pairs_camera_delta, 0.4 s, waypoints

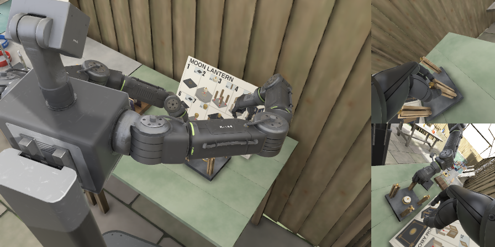R 208 -22 1286, -1 64 76, -95 -25 20, 18, tips 12 17 105, 13 61 105, 5 36 62, -8 33 55, -18 33 50. L 14 85 1371, 0 63 78, -79 -48 38, 5, tips 15 -27 104, 17 -52 105, 6 -38 53, -8 -36 48, -19 -35 43. Base. Camera 2020, 1 -65 -76

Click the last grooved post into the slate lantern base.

R: position x=+1 y=+0 z=+1 rotation rx=-0.1 ry=+0.0 rz=+0.0 grip=-1 thumb thumb_x=+0 thumb_y=+0 thumb_z=+0 index index_x=+0 index_y=+0 index_z=+0 middle middle_x=+0 middle_y=+0 middle_z=+0 little little_x=+0 little_y=+0 little_z=+0 | L: position x=-2 y=+7 z=+8 rotation rx=+0.1 ry=+0.0 rz=+0.2 grip=-5 thumb thumb_x=+2 thumb_y=-32 thumb_z=-17 index index_x=+4 index_y=+32 index_z=-18 middle middle_x=+0 middle_y=+0 middle_z=+0 ring ring_x=+0 ring_y=+0 ring_z=-1 little little_x=+0 little_y=+0 little_z=+1 | base forward=+0 left=+0 turn_left=+0.0
